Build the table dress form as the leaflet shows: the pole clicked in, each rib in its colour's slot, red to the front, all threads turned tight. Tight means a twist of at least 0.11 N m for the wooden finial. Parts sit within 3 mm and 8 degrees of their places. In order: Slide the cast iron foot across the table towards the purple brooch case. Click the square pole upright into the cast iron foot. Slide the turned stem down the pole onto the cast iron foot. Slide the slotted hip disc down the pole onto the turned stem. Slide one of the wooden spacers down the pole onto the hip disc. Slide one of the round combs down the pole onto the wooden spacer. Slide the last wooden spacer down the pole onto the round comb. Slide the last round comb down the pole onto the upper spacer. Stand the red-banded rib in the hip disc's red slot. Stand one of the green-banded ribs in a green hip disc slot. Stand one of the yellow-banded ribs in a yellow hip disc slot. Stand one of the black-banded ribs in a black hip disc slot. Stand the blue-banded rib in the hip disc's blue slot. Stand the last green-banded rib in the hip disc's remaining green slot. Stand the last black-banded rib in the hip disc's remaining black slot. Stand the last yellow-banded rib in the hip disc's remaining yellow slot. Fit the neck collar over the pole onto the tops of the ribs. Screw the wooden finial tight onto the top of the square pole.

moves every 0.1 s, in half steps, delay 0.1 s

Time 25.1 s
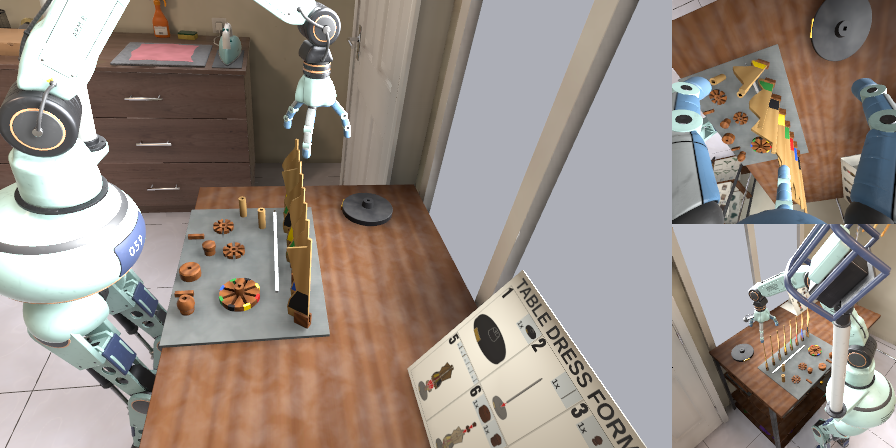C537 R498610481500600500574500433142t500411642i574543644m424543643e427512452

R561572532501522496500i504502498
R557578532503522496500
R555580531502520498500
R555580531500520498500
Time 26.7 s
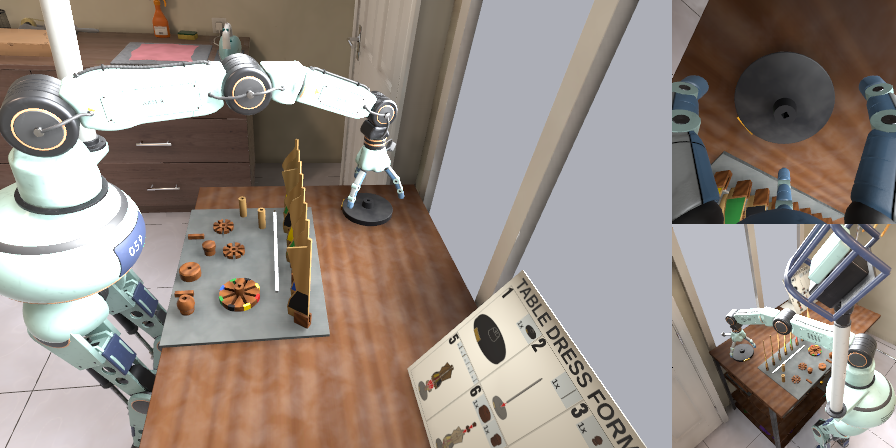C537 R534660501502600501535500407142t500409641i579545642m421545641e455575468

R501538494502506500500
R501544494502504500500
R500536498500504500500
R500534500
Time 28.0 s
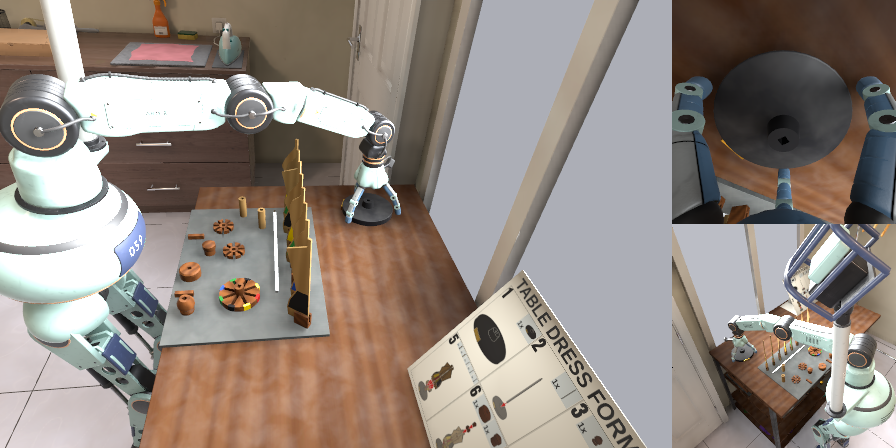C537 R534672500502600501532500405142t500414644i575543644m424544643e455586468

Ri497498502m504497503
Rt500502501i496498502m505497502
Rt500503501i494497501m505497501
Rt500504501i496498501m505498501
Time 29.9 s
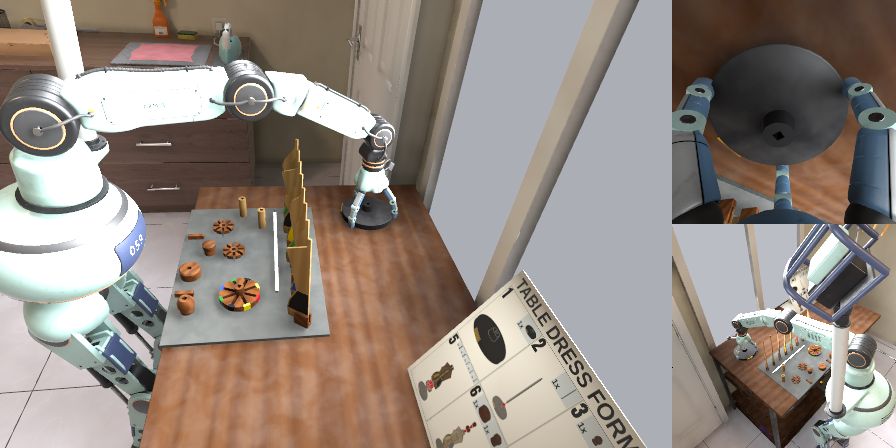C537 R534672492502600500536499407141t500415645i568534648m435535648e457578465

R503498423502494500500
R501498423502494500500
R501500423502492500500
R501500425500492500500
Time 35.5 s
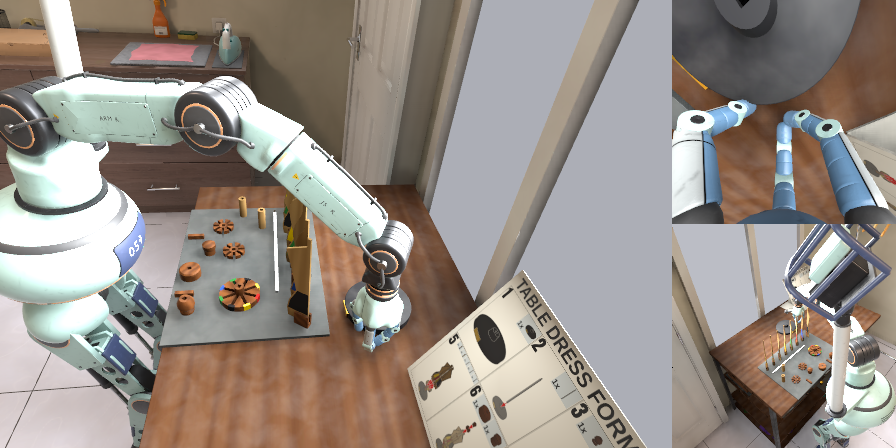C537 R529672381502600501560500420022t500459647i507503647m493504647e457566405

Rt500505500
Rt500505500
Rt500505500
Rt500505500
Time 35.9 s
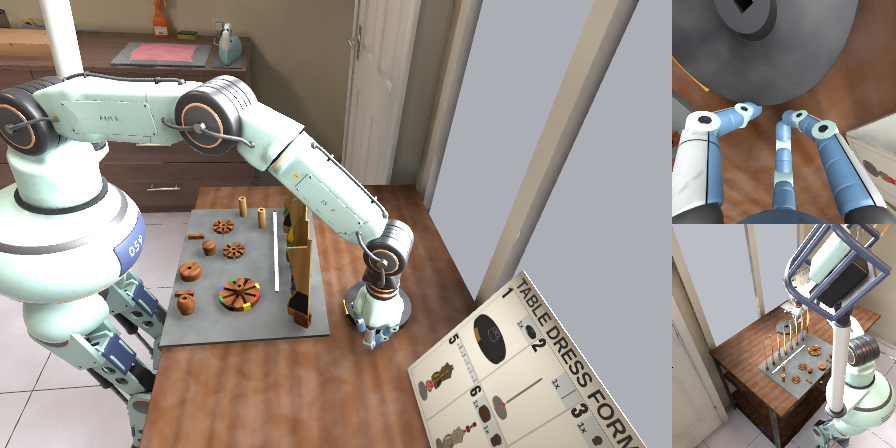C537 R529672381502600501559500420017t500465647i507502648m494503648e457566405

Rt500505500
Rt500505500
Rt500505500
Rt500505500
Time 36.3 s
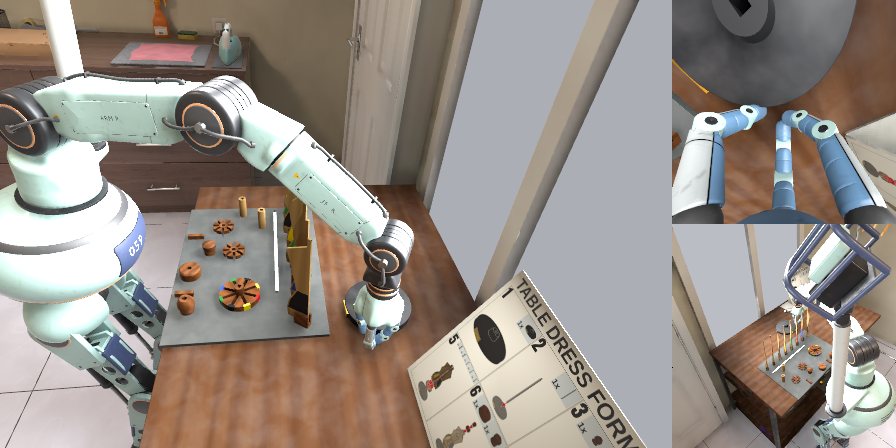C537 R529672382502600501559500419014t500470647i507502648m494503648e457566405

Rt500505500
Rt500505500
Rt500505500
Rt500505500
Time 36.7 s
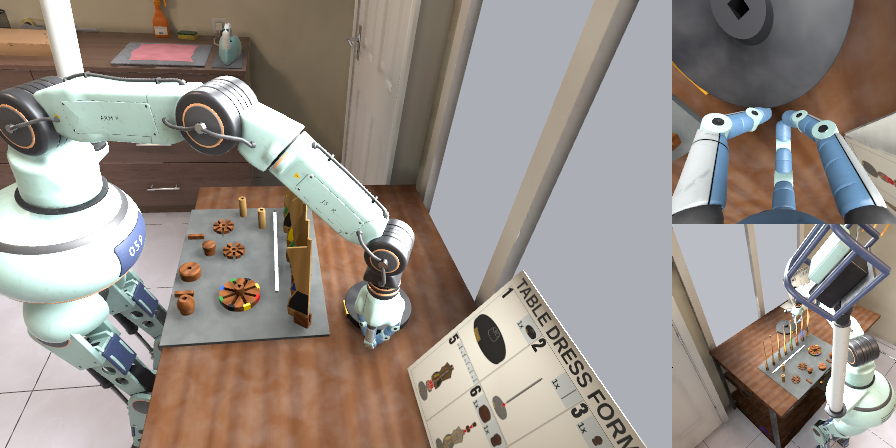C537 R530672382502600502559500419009t500477647i507502648m494503648e457566406

Rt500505500
Rt500505500
Rt500505500
R500496500t500505500
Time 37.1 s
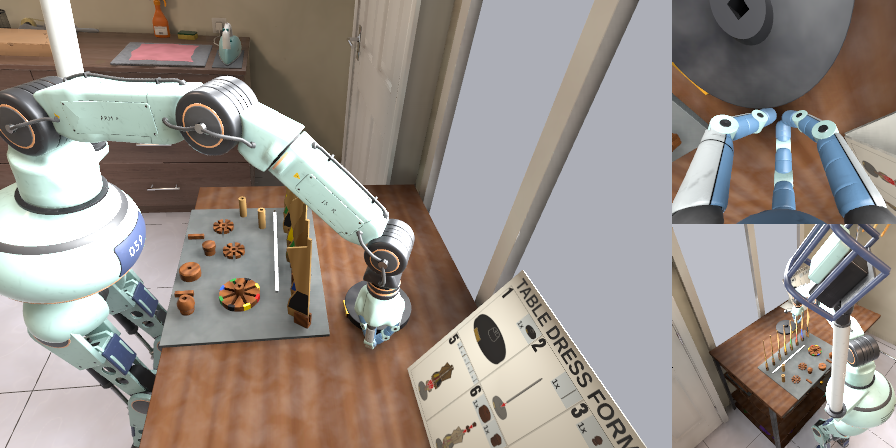C537 R530672382502600502559500419005t500483647i507502648m494503648e457566406

R500474500t500505500
R500450502500502500500t500505500
R502446511500512500500t500505500
R504458521500526502500t500505500
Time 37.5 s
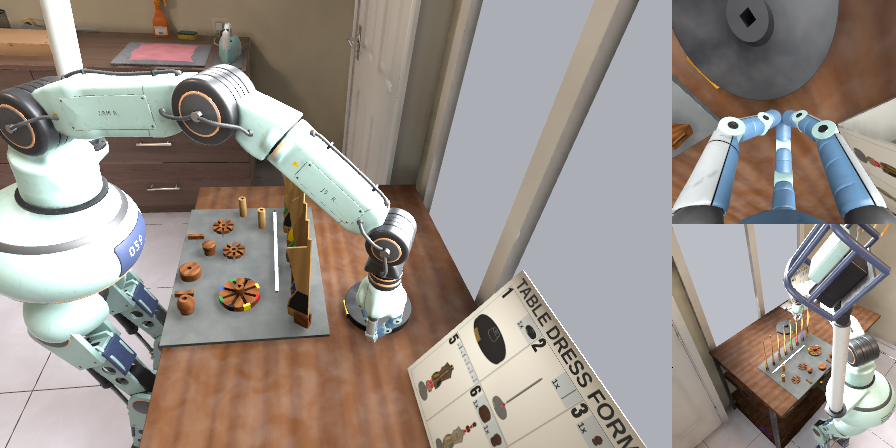C537 R530664382502600501557500418001t500488647i507502648m494503648e456562406

R506476534502544502500t500505500
R508490544502556502500t500506499
R508496551500562502500t500505498i492497496m508496496
R508498551500564502500
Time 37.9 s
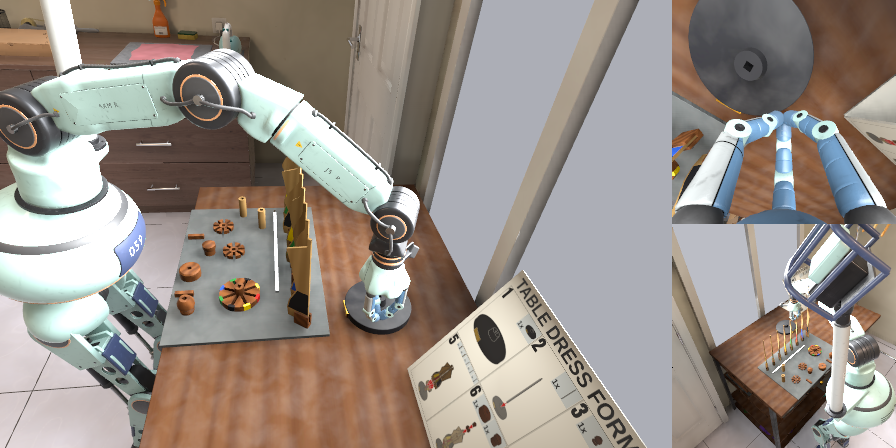C537 R531660392501600501519501402000t500492647i506503648m494504648e456556412

R508498551500564502500
R509498549500562502500
R509498549500562502500
R509498547500558502500
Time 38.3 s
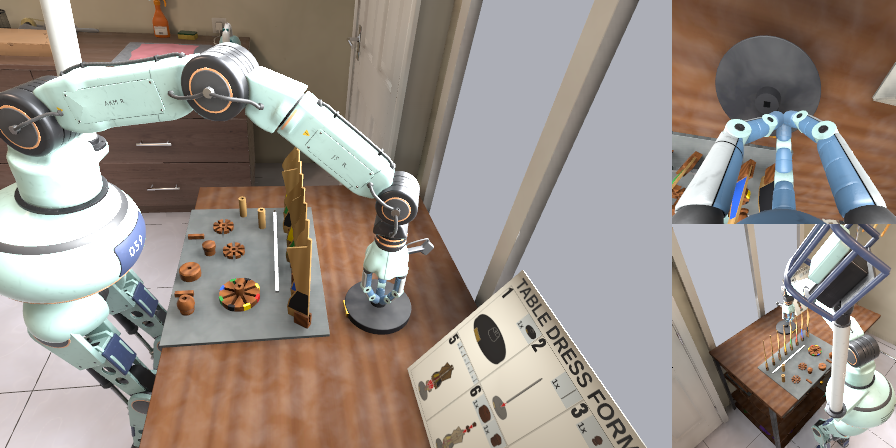C537 R533659401500600500477500403000t500492647i506503648m494503648e457556416

R504498529500536500500t500504498i493496496m507496496
Rm506496496
R500500500500502500500
Ri494497496
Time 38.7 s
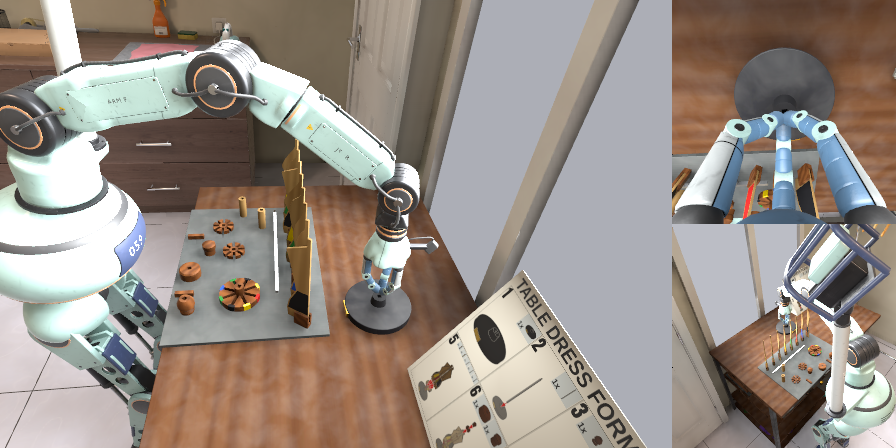C537 R534659406500600500456500410000t500492647i506503648m494503648e458556420

hold
Rt500503499i495497497m505497497
Rt500479505i518510505m482510505
Rt500432501i556532502m439535501
Rt500407483i583548485m417548485
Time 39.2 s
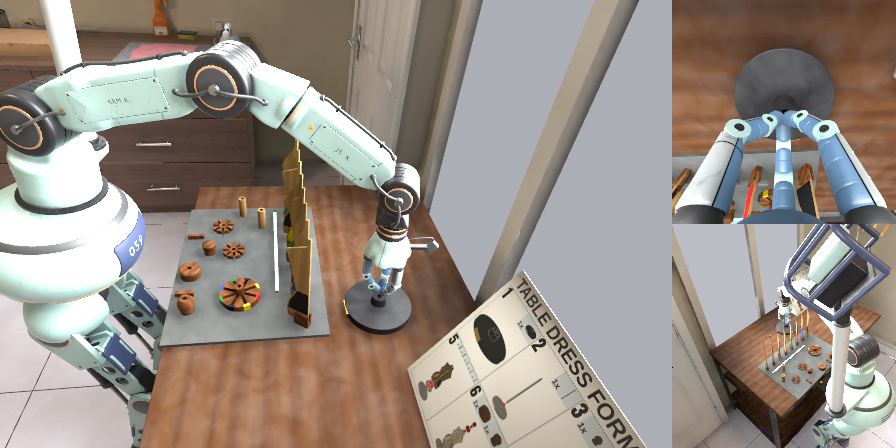C537 R534659406500600500456500410003t500489648i508504648m492504648e458556420

Ri572542478m429542477
Rt500460478m459524476
Rt500484488i519511485m482511485
Rt500490492i507505493m493504493
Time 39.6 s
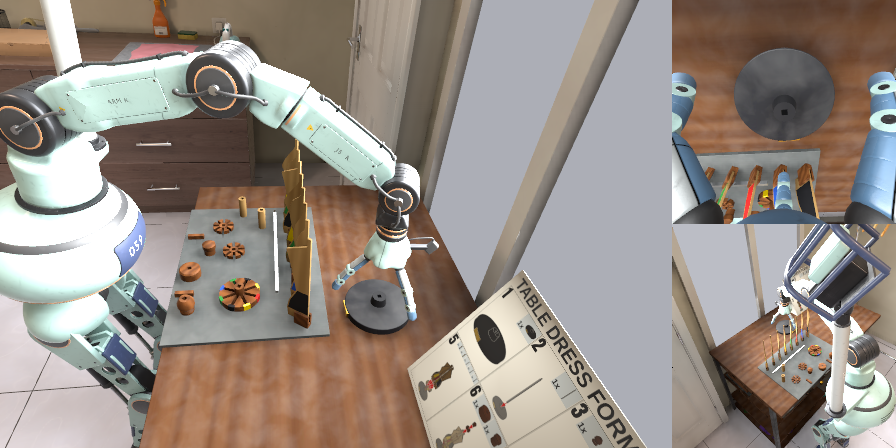C537 R534659406500600500456500410142t500401635i589551636m411551635e458556420

hold
hold
R500506500t500507506i493496505m507496505
R500512500t500512510i488493508m512493509
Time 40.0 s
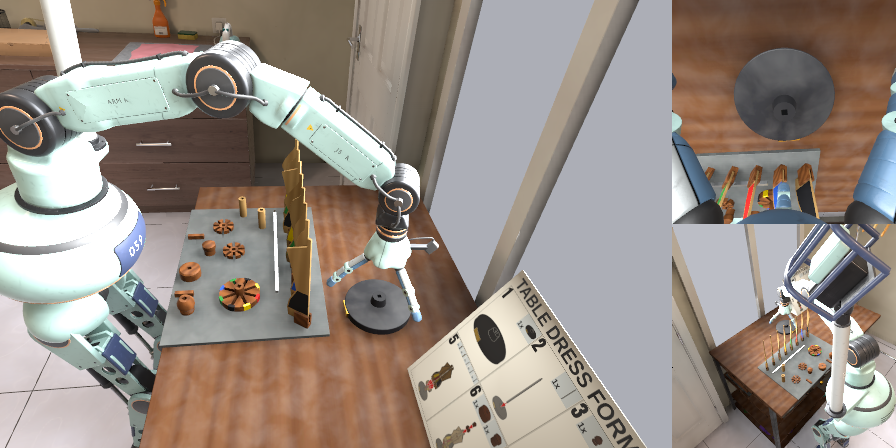C537 R534659406500600500456500410142t500391627i596555629m405555629e458557420

R500514498m511494508
R500512498t500512509i491495506m510494508
R500512500t500506504i495497504
R502512500t500505503m505498503
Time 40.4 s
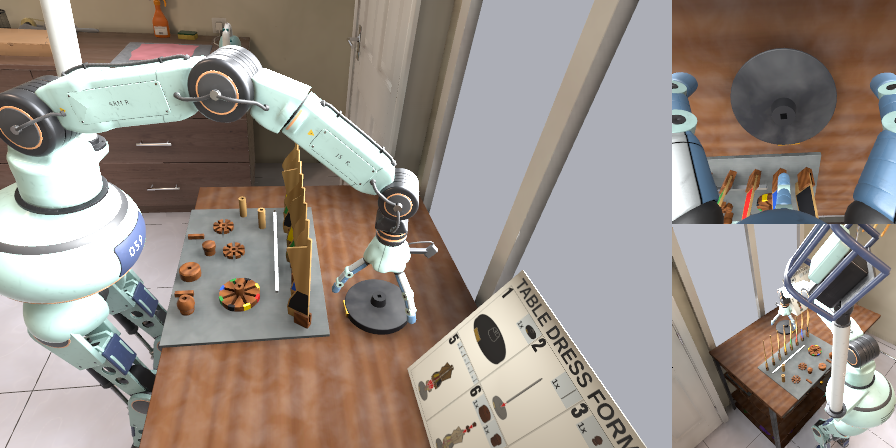C537 R534662406500600500456500410142t500405639i583548638m418547639e459559419

R502514500t500501500i500499500m502499501
R500514500t500504502i495497502m507496503
R500518500t500501501i498499502m500500501
R500524498t500504502i493497504m506496503
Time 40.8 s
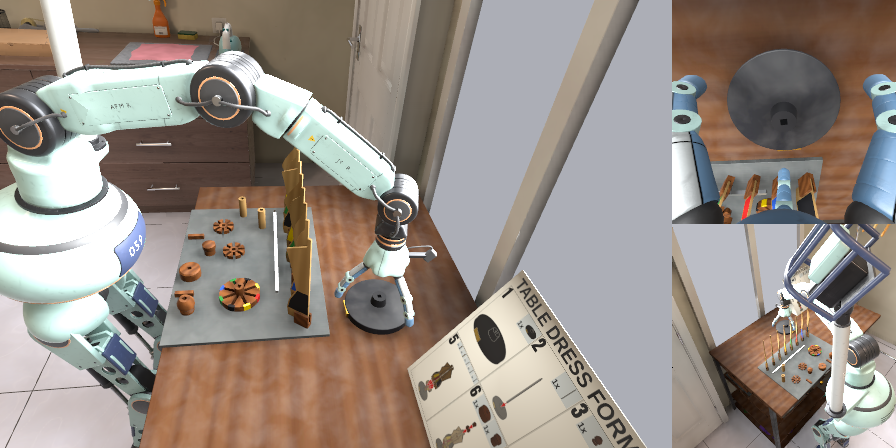C537 R534665406500600500456500410142t500409641i579545640m423544642e459561419

R500534498t500510504i486492507m514492506
R500538500t500499500i501500500m498501499
R500524500
Rm492505496
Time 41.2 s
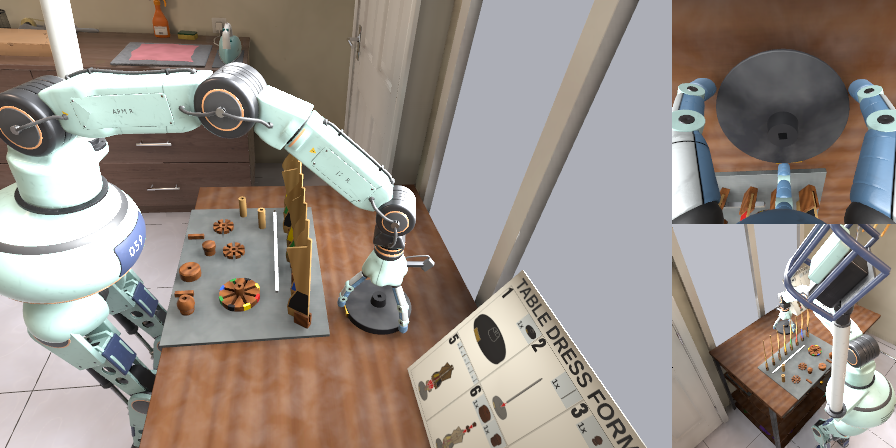C537 R534672406499600500456500410142t500413643i573542644m426543644e460566419

Rm496502498
Ri501501499
Rt500510505i495497504m505497504
Rt500509505i491495505
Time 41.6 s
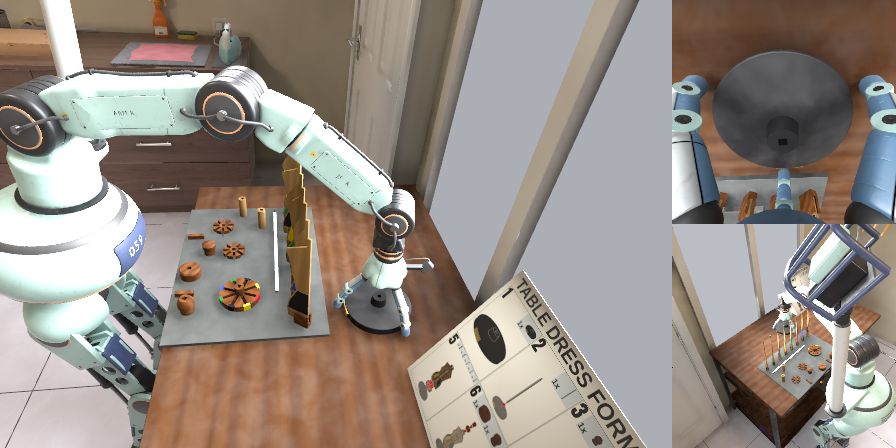C537 R534672406500600500456500410142t500410642i578545642m421546642e460566419

Rt500506503i495498503m506496504
Rt500501501i495497503m507496503
Ri497499501
Rt500501501m502499501
Rt500502500m500500501
Rt500510503i485491505m514492505
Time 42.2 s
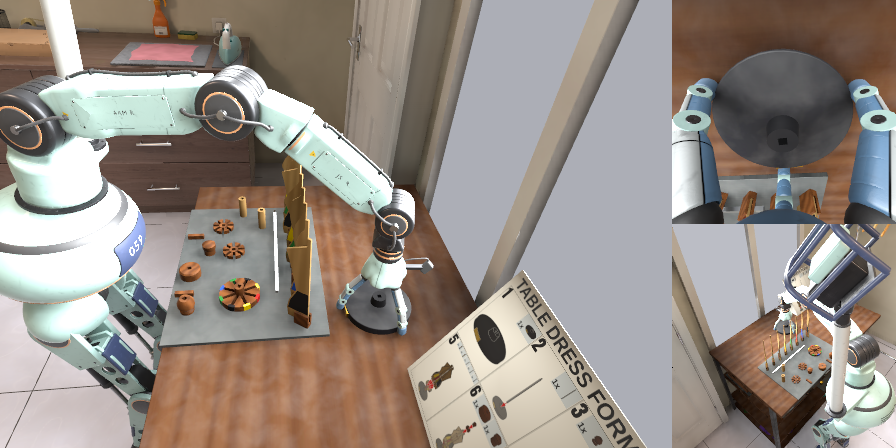C537 R534672406500600500456500410142t500416646i570541646m427542645e460566419

Rt500520504i472483506m529483507
Rt500520505i471483506m531482507
Rt500515504i478488505m523487506
Rt500511503i483492504m517490505
Rt500507503i488495504m513493505
Rt500504501i493497502m508495503
R502502492t500502501i495498502m506496503
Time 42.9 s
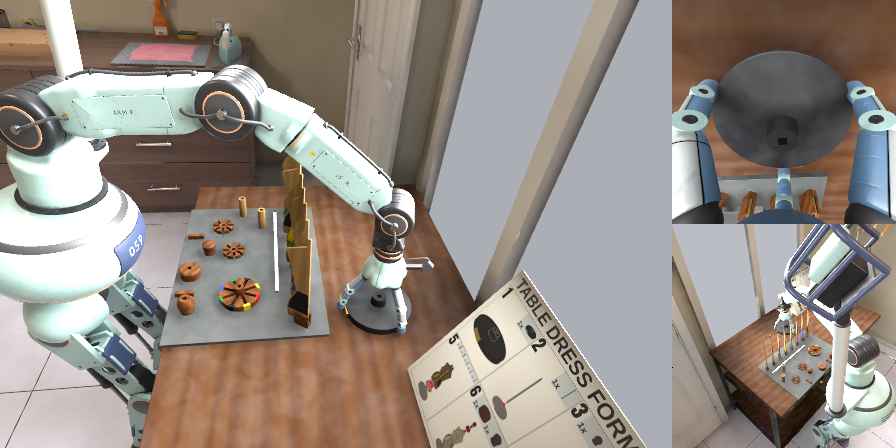C537 R534672406500600500456500410142t500418646i568539647m428542646e460566419

R502502482t500506502i490495504m512493505
R501500474t500509503i489496503m514494505
R500500467t500512504i493497502m515494505
R501502462i496499501m515494505
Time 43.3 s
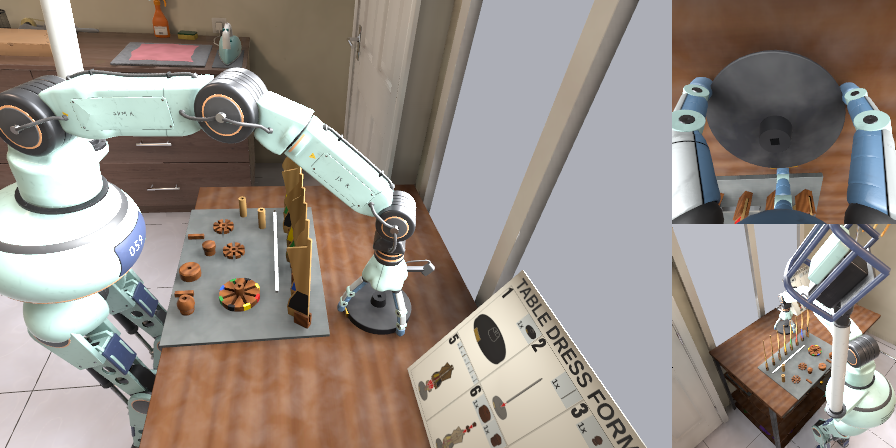C537 R534672403500600500457500410142t500411643i561535650m427540646e460567417

R500502457t499517506i500501500m514493505
R499502455t500516506i497498501m512495504
R497504455t500517507i498498501m510496504
R494504456i499499500m510497503
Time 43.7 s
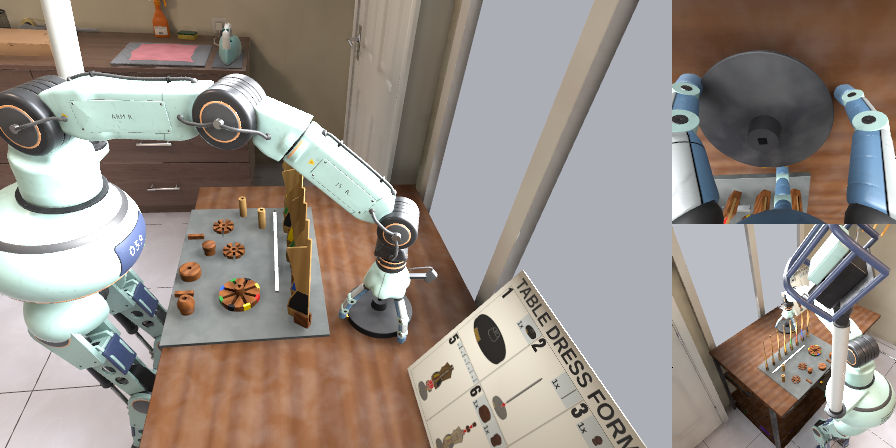C537 R535672398500600500457500410142t500404640i560534650m428539646e460568415

R490504457t500519509m509498503
R488504457t500520509i502502499m508498502
R486508458t500524511i501501499m508497503
R486512469t500518508i510506496m496503498
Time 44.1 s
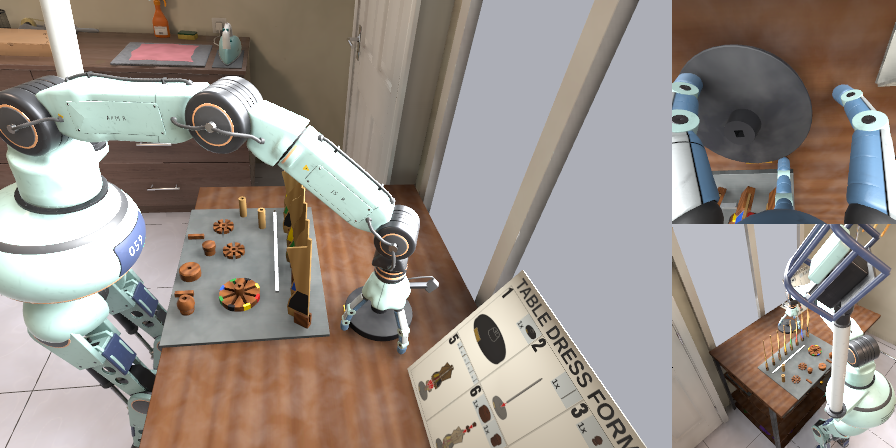C537 R533671390502600502456502410142t500405640i560534650m435537648e459568411

R487512475t500521508
Rt500523509
Rt500525509
Rt500527509
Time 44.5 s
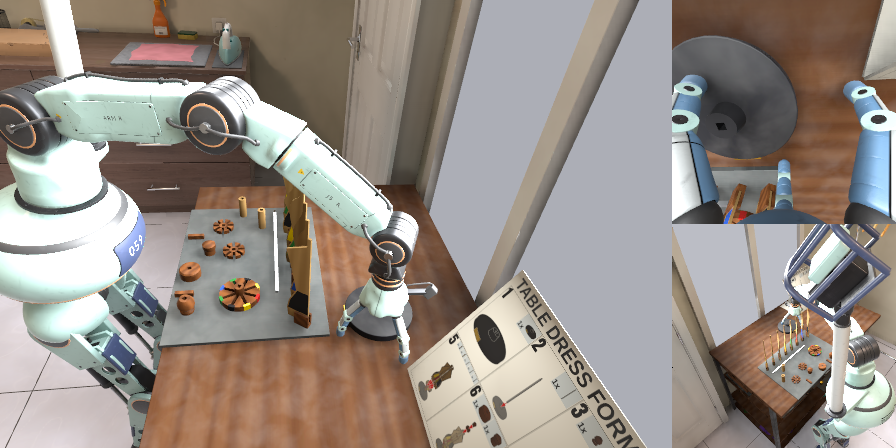C537 R532671387502600503456504410142t500408642i569539647m431540647e458567408

Rt500529509m499500500
R493512493t500530509
R493494493t500531509
R493474495t500530508
R495462497t500523505
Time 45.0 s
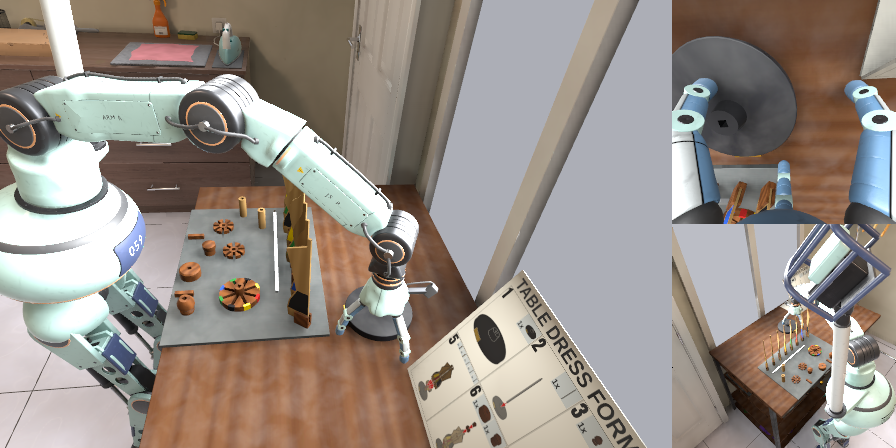C537 R532669387502600503456504410142t500421647i569540646m430540647e458565408

R498454502t500501500i494497500m505497500
R498456510t500486497i489494500m511494500
R501466516498496502500t500482496m510494500
R504482521t500487497i490494500m510495500
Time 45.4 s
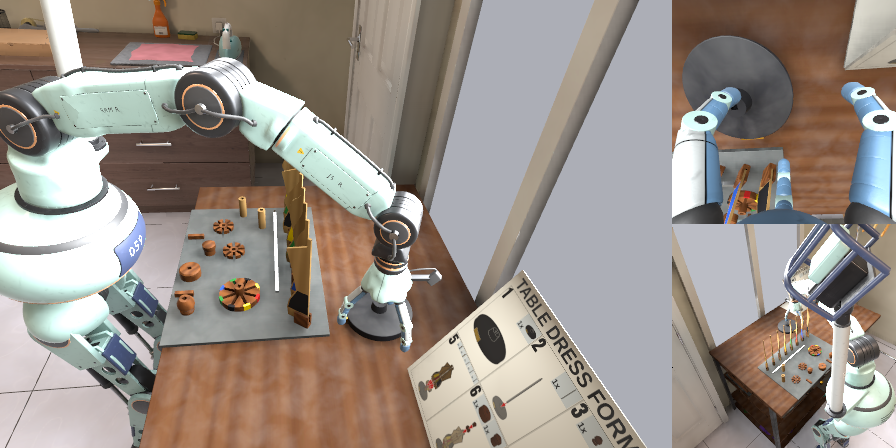C537 R532659387500600500456500410126t500430650i561535647m438536647e456558410

R506496524500496500500t500494498i490494500m510494500
R505500525500496500500i490494500m510494500
R505500525i490494500m510494500
R505502525500498500500i490494500m510494500
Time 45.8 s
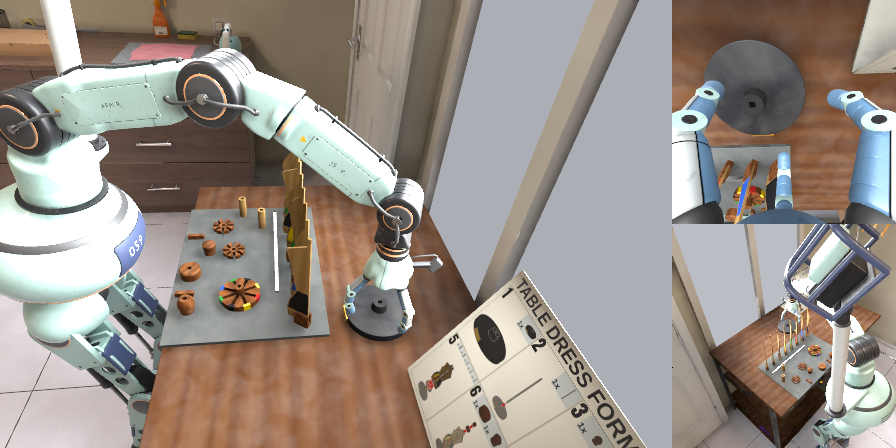C537 R533658392500600500459500409116t500421647i551530647m448530647e457557412

R507502526500496500500i490494500m510494500
R507500526500496500500i491495500m510494500
R505500525500496500500t500514501i492495499m508495499
R505502525500496500500t500511500i497498500m503498500
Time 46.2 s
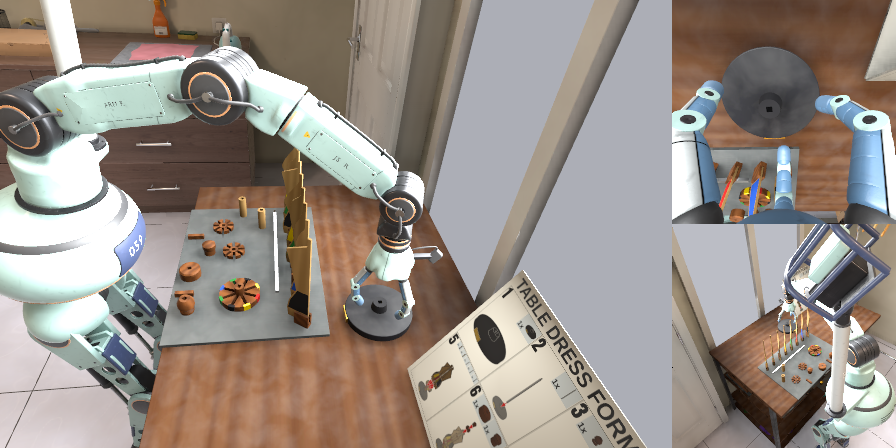C537 R534658398500600500461500408097t500421647i539522647m461523647e458557416

R505502525500496500500t500518499m502499500
R505502525t500516498
R506500524500496500500t500517499
R506500524t500514500
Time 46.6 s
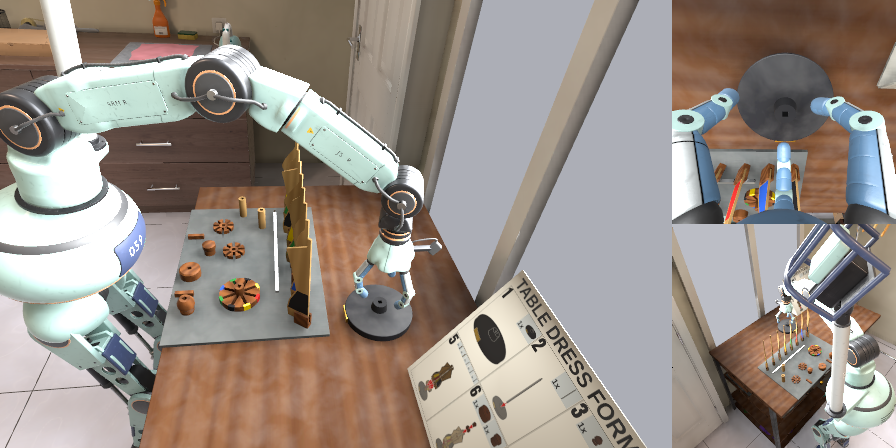C537 R535658404500600500464500407078t500443646i537521647m464521647e458558419

R505500525500496500500t500512500
R507502528t500509499i487493497m513493497
R507502526502496500500t500504500i499500500m500501500
R506500524i502501500m498501500
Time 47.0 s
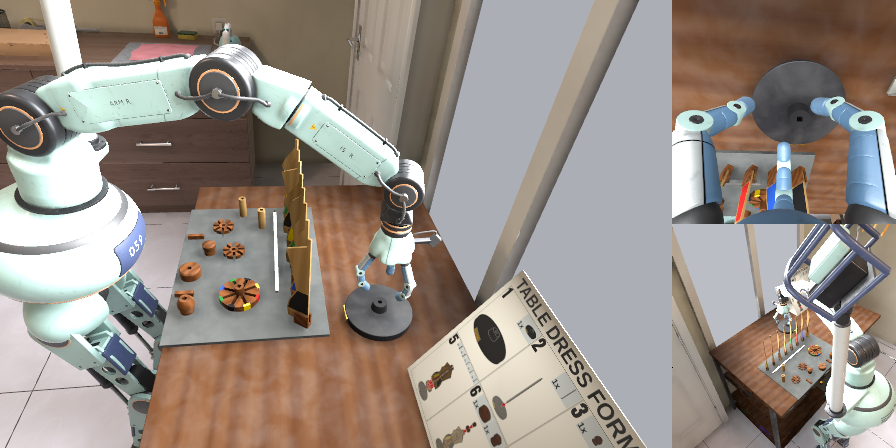C537 R537658410500600500466500406061t500458646i532518646m469518646e459559422

R505500525500496500500
R505502527
R505502525500496500500
R506500524
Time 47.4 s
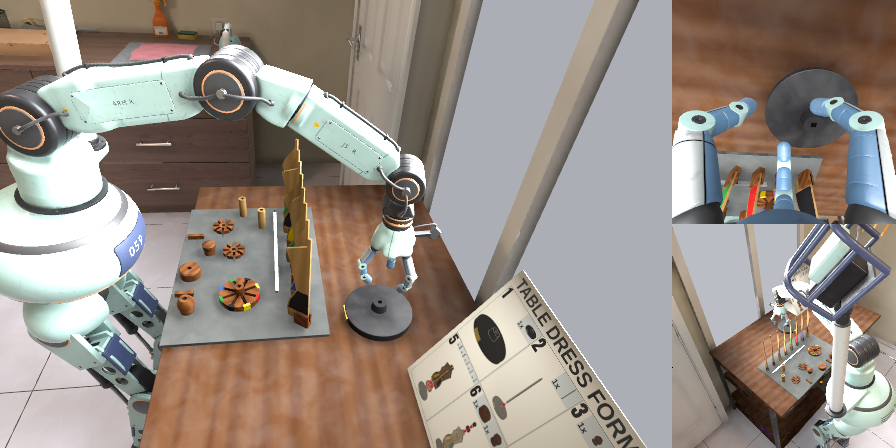C537 R538658415500600500469500405068t500457646i536521646m464521646e459559424

R507500526500496500500
R507502526
R505502525500496500500
R505500525
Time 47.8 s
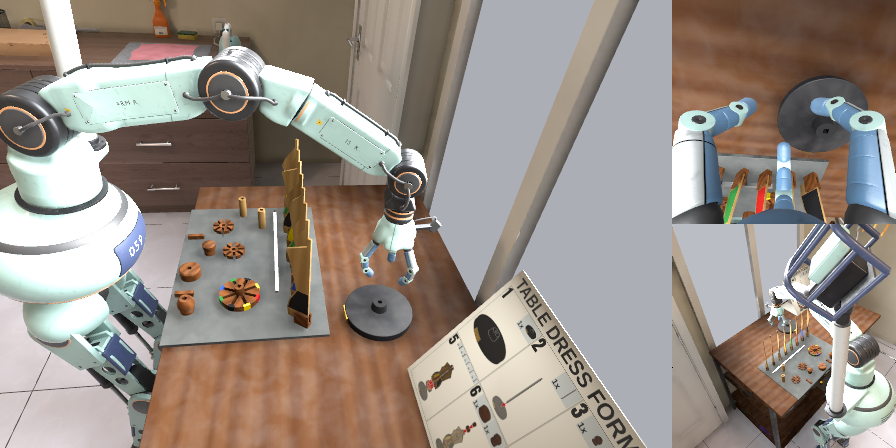C537 R539658420500600500471500404068t500457646i537521646m464521646e460560427

R505500525500496500500
R507500526
R506500524500498500500
R503502515500498500500
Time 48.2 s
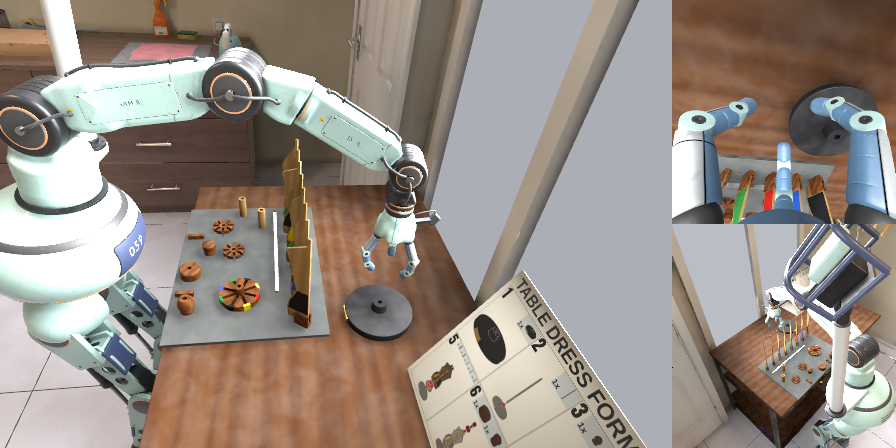C537 R540658426500600500474500404068t500457646i537521646m464521646e460562430

hold
hold
hold
R500510500
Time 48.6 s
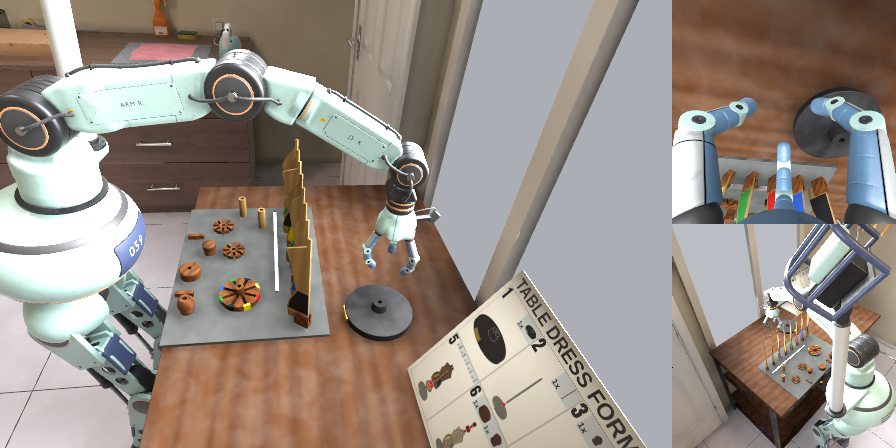C537 R541659428500600500475500403068t500457646i537521646m464521646e460562431

R498524498
R499538496
R501544496
R501544496
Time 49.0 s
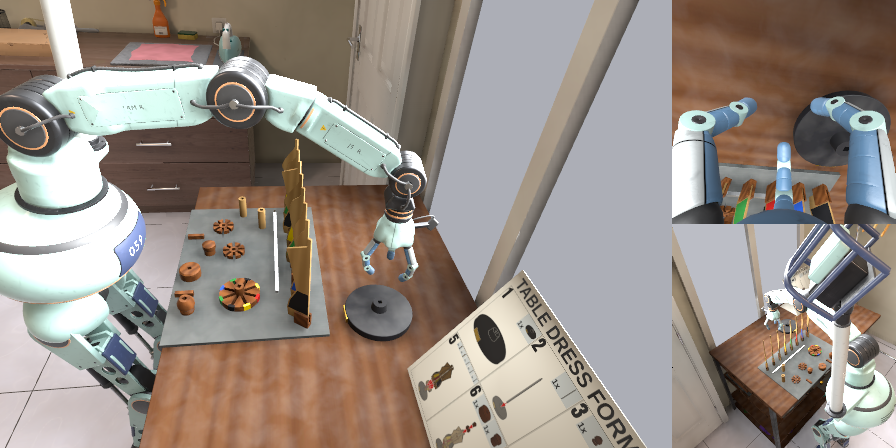C537 R540666427500600500475500403068t500457646i537521646m464521646e461568430

R501538496
R499528496
R498516491
R496506487
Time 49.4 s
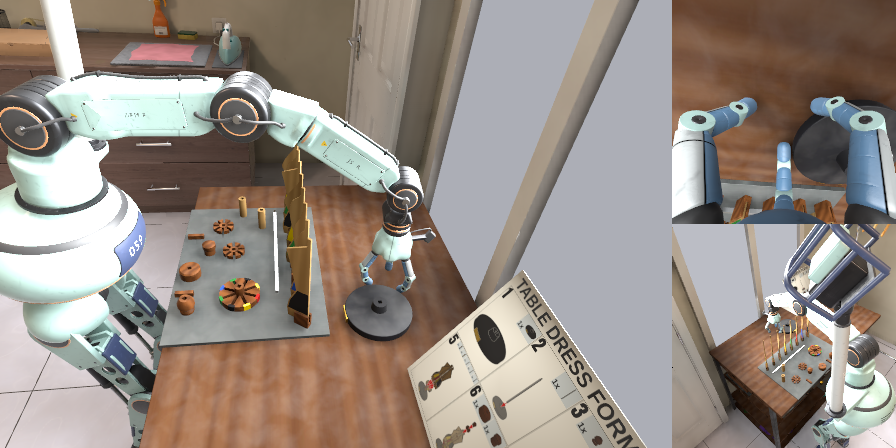C537 R540672426500600500475500403068t500457646i537521646m464521646e462572430

R495502483
R498500477500502500500
R501500474500506500500
R500500469500506500500i500503501m501504501
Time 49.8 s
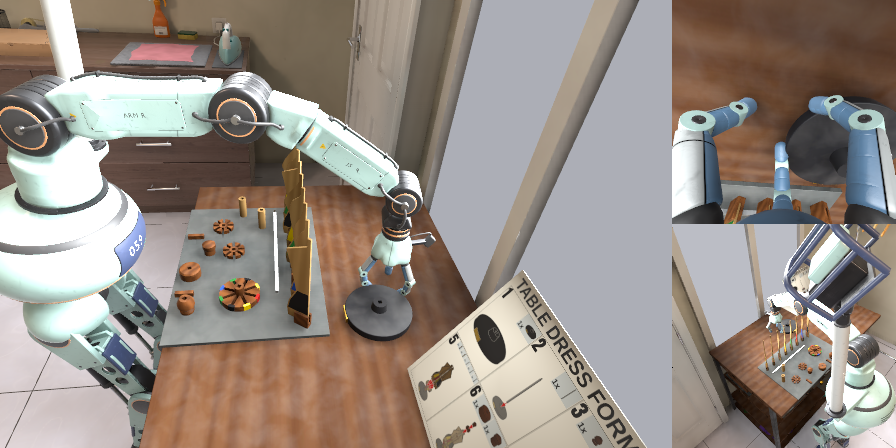C537 R540672422500600500473500404066t500457646i536515646m462515646e462572428

R499500463500506500500m501505501
R500500459500506500500i500510501m503510501
R500502459500506500500i498513501m505514501
R498502457498508502500i498515501m507517501
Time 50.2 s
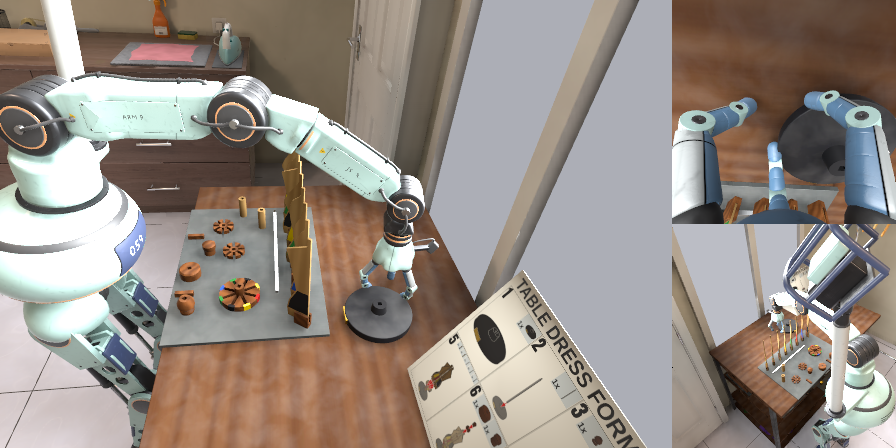C537 R541672418500600501468501405068t500457646i539511646m457509646e462573425

R496502456498508502500i498516501m508519500
R497502455498508500500i498517501m509520500
R497502455500508500500i497518501m510521500
R496502456500508502500i497517500m510520500
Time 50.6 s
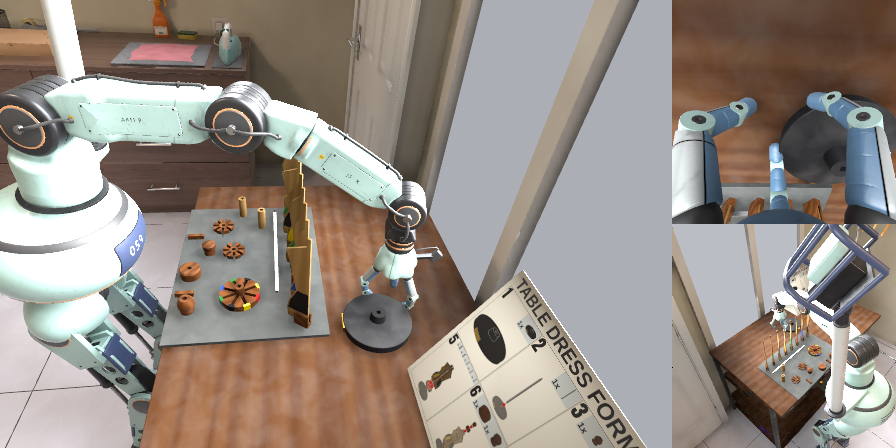C537 R541672412501600500463500407070t500457646i539515647m458513646e462574423

R496502460498508502500i497514500m511520499
R496502469i496514500m512520499
Ri496515500m512520499
Ri494515500m513519499
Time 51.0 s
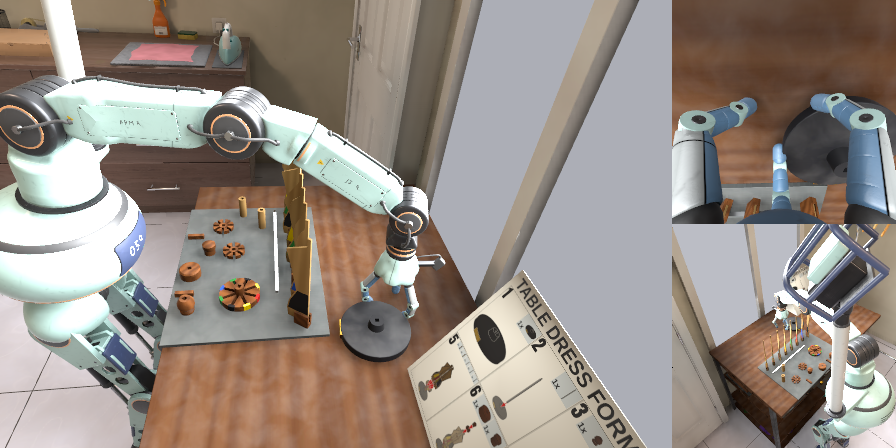C537 R541672408500600500458500409073t500457646i541520647m459518646e462575420

Ri493514499m512517499
Ri492512499m513516498
Ri490510499m514515498
Ri489508499
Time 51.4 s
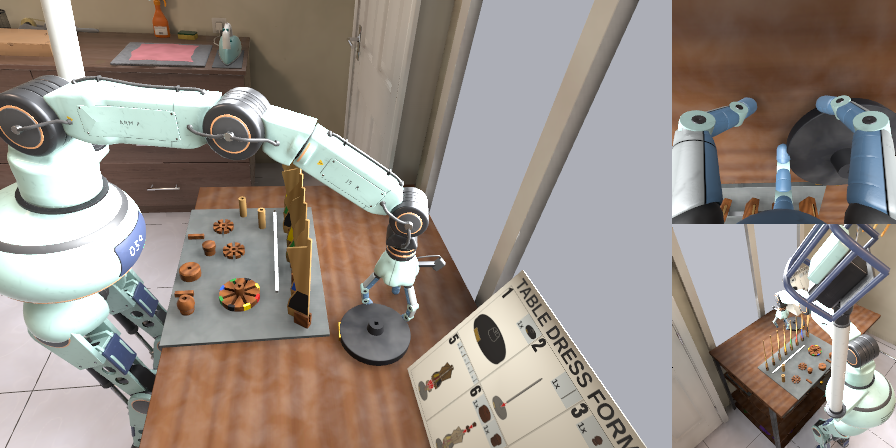C537 R541672408500600500458500409075t500457647i541526647m460523647e462575420

R495502485i488506499m514513498
R491502476500500500500i488505498m515513497
R489502465i487504498m515512497
R484502456i486504498m516513497
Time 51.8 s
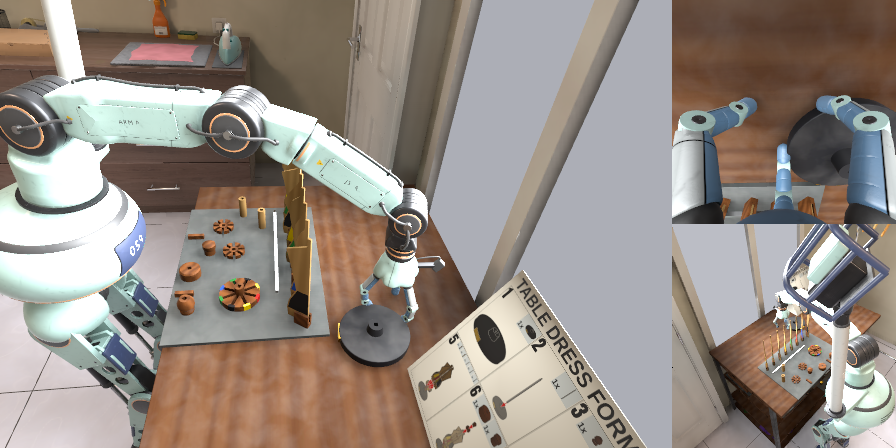C537 R540672406501600501458501409074t500457647i541524647m461521646e461574419

R483502452498502502500i485504498
R483502450i484505498m517515498
R483500450500502502500i483505498
R481500449500502502500i483506498m518516497
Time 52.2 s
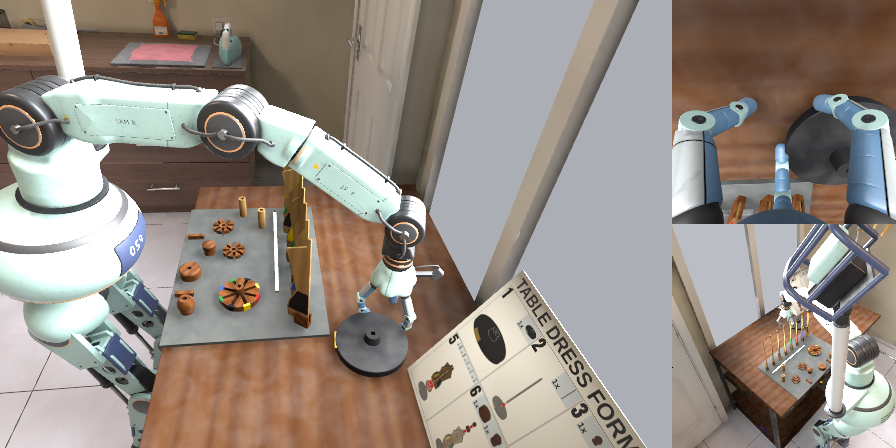C537 R538672400500600500456500410072t500457647i541521646m461520647e461573416

R483502452498504500500i482507498m519516497
R486502456498506500500m520516497
R486502458498506502500i482508498
R485502454498508502500i481509498m521516496
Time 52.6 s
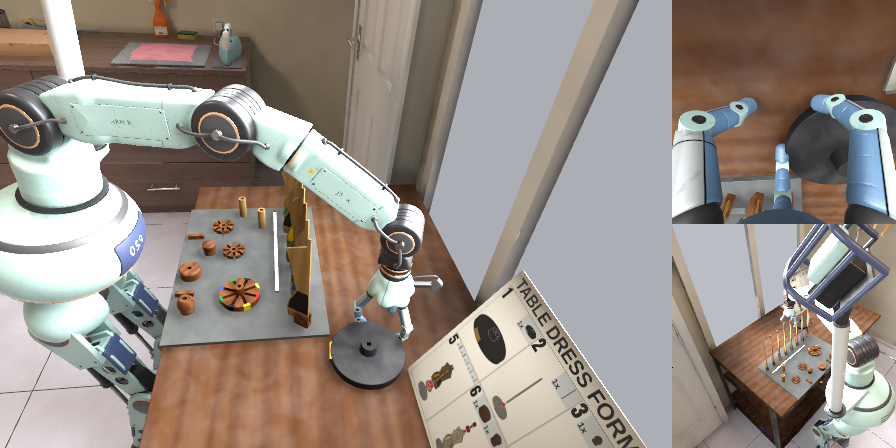C537 R536672392500600500452501412072t500457647i539519647m460521647e460572411

R484502448498512502500m522516496
R483502440500518500500
R482502437500526500500i481511497m524515495
R480502437498530502500i482512497m524513495
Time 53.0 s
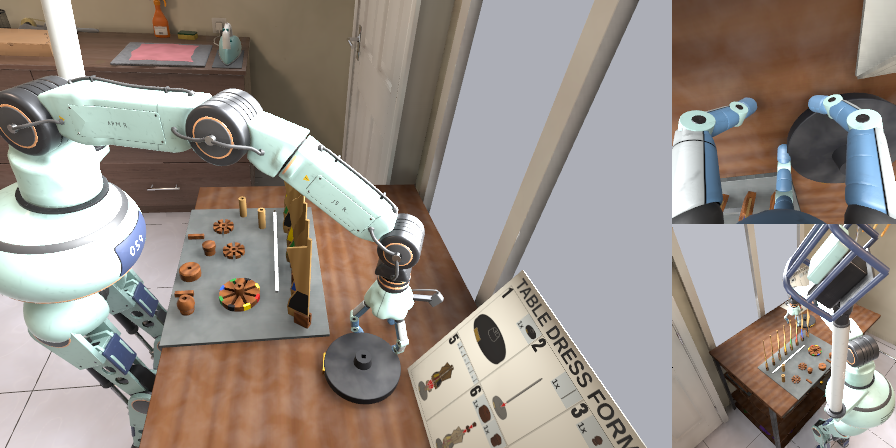C537 R534672385501600501443501418071t500457647i537517647m460524647e459572408

R479502439498530502500m524511495
R475502442498530500500i483514497m524508495
R470502445500530502500i484516497m523508494
R469502449500532502500i488517497m517507495
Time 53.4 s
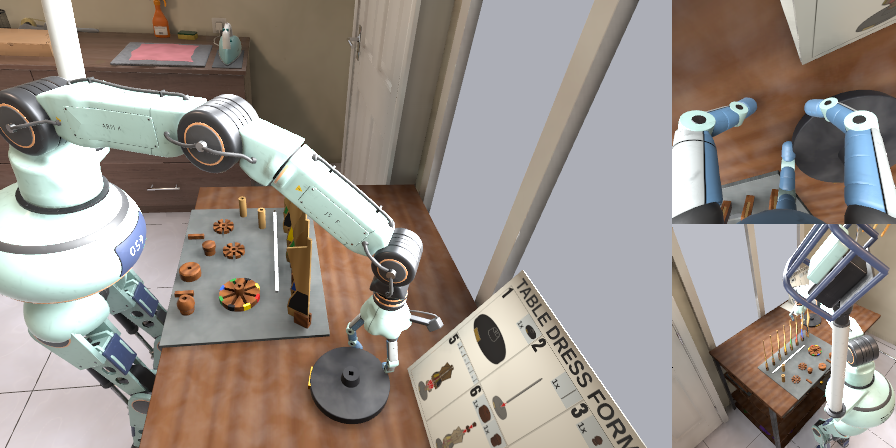C537 R531672373500600501424501435061t500457647i530516646m472525646e457572401

R467502451498532502500i491518498m512507497
R460502453498532502500i494520499m509507498
R454502456500532502500i498522500m506507499
R449504459500534502500i502525501m502507500
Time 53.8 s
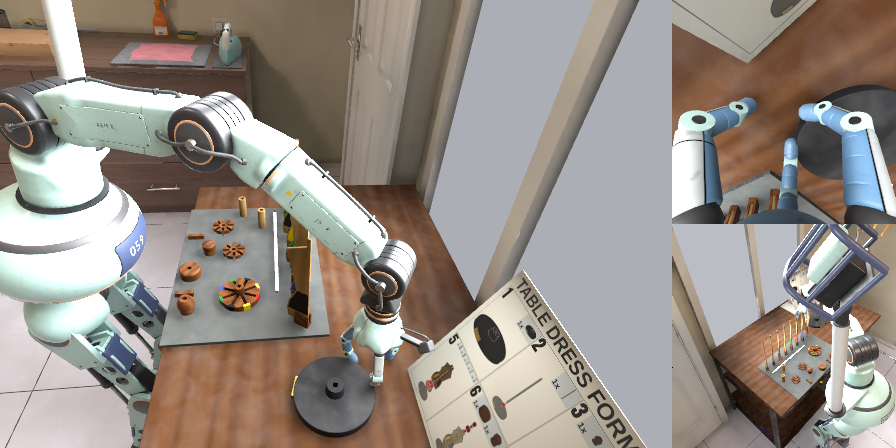C537 R526672366501600500412501453053t500457647i524511643m477525644e455568398

R443506460502534502500i505529501m499507500
R438510465502528502500i510532502m498506500
R437512469502524502500i515536504m496506501
R440512476501520504500i520540505m496505501
